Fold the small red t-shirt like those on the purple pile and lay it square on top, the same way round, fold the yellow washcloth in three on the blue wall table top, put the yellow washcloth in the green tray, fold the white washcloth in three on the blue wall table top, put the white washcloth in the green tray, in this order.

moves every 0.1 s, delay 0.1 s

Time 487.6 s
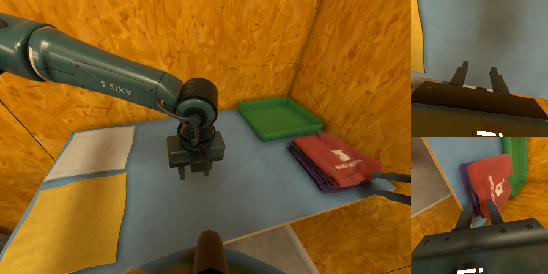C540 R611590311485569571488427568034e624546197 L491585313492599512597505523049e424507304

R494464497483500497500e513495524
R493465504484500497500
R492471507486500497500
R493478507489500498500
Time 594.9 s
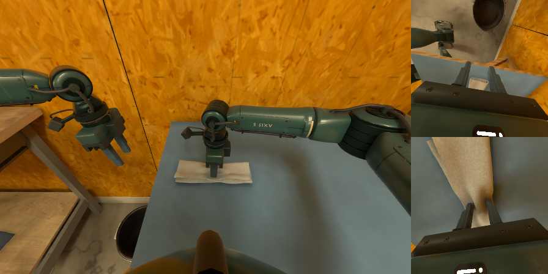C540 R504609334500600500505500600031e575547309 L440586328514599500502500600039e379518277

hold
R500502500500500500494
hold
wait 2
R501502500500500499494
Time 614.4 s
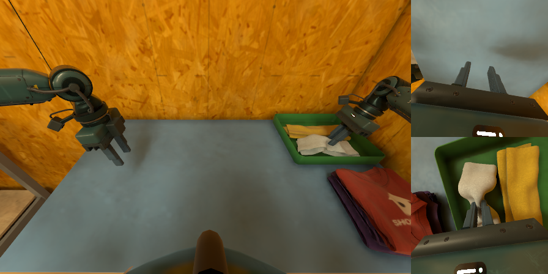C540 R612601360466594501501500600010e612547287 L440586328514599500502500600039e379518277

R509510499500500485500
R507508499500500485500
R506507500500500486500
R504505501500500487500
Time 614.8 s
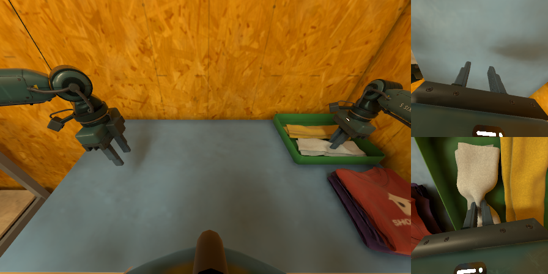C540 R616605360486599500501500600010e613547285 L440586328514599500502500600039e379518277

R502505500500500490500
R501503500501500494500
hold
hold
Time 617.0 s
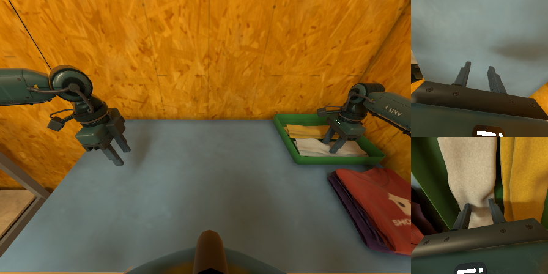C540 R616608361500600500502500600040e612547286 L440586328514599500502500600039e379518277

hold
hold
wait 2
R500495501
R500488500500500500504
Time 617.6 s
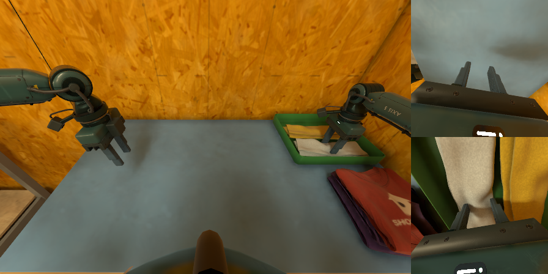C540 R616608362500600500502500600047e612547287 L440586328514599500502500600039e379518277

R500480500
R499474500501500500518
R497467498
R494462496500500500531
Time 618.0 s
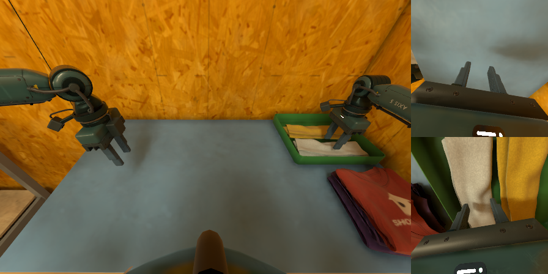C540 R616601362500600500502500600048e613544286 L440586328514599500502500600039e379518277

R491461493
R488461492500500500523e505482493
R486463489
R484465488500500500512
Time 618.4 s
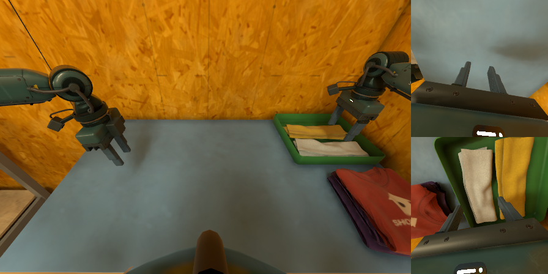C540 R612585359500600500502500600084e615538284 L440586328514599500502500600039e379518277

R484470488
R486476489499500500504
R489483491
R492488493
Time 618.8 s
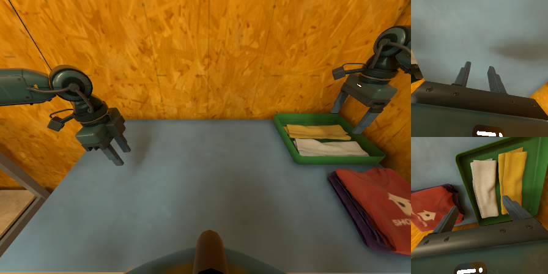C540 R606572354500600501502499600100e617533281 L440586328514599500502500600039e379518277

R495494496
hold
hold
hold
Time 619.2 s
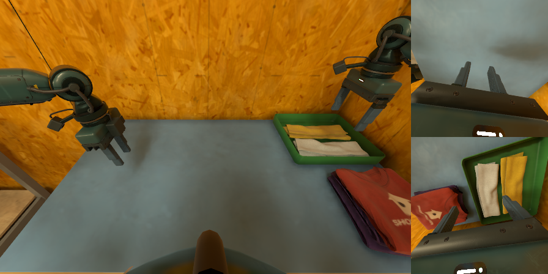C540 R604568352500600500502500600100e617532280 L440586328514599500502500600039e379518277

R495499498500500501500 L500499499500500500504
R488498494500500501503 L499497498500500500511
R481496490500500501500 L498495497
R475495487500500502503 L498493496500500500510
R468494484500500503500 L498492495
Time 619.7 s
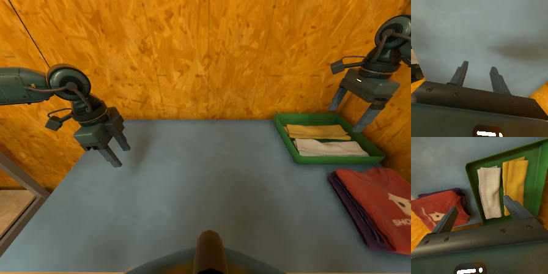C540 R599568350499600500502500600103e618532279 L440585327514599500502500600050e378518276

R462494481500500503504 L498490494500500500511
R459495479500500503500 L497490493
R459496479500500504500 L497490493500500500511
R459499479 L497490494
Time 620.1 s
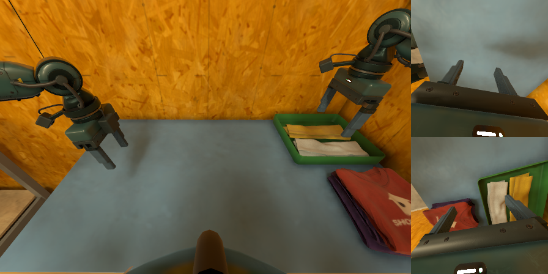C540 R584565343495600500502500600110e619532277 L439581325514599500502500600070e377518273

R459500479500500503500e499497501 L497490494500500500511
R458500479500500503500 L497490493
R459500479500500503500 L497489493500500500511
R459501479500500503500 L497490493
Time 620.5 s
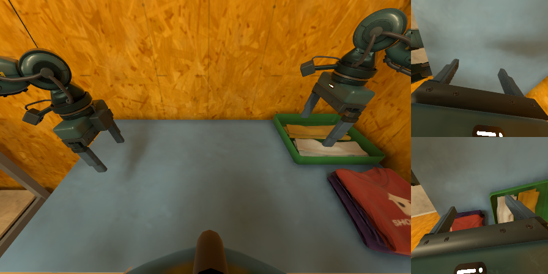C540 R567565334491600501502499600110e619532278 L438577322514599500502499600090e375518270

R459502479499500503500 L498490494499499500508
R464502481 L498491494
R471502484500499502500 L498493496500500500503
R478502489 L498495497
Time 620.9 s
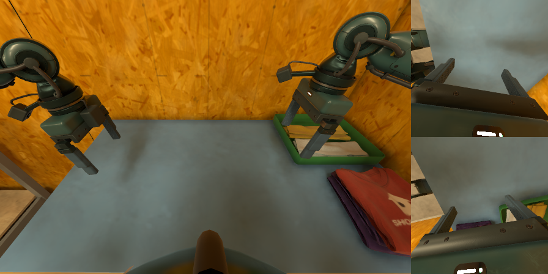C540 R551566325488599500502500600110e616531282 L436573320514599500501500600107e374518268

R485502492500500502500 L499496497
R492501496
L500499500
hold
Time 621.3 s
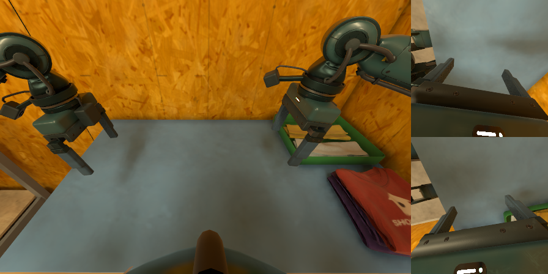C540 R544566321486599501502500600110e614532284 L436571319514599500502500600110e374518267

hold
R500500500
hold
hold
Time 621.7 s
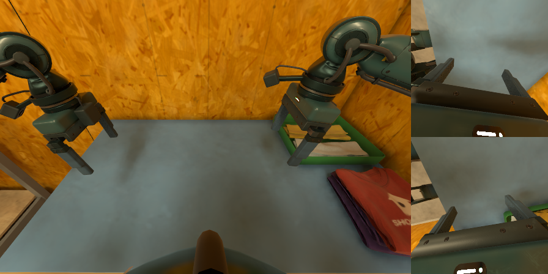C540 R544566321486599500502500600110e614532284 L436571319514599500502500600110e374518267

hold
hold
hold
hold
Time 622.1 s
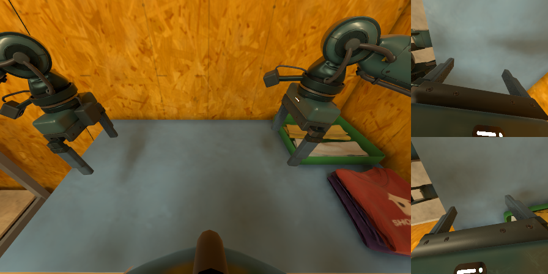C540 R544566321486599500502500600110e614532284 L436571319514599500502500600110e374518267

done
